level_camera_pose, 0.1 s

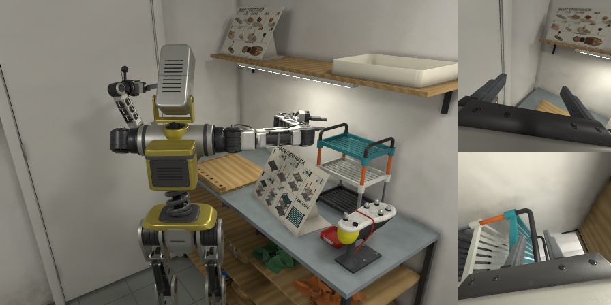R 441 530 1597, 99 5 -12, 4 -100 -6, 38. L -420 339 1735, 47 7 88, 88 7 -47, 110. Base. Camera 914, -1 38 92, 100 3 0
R610632649599505488504400494038 L395585684547507588588507453110 B500500500

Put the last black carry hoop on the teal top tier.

R606631658600505504505400495038
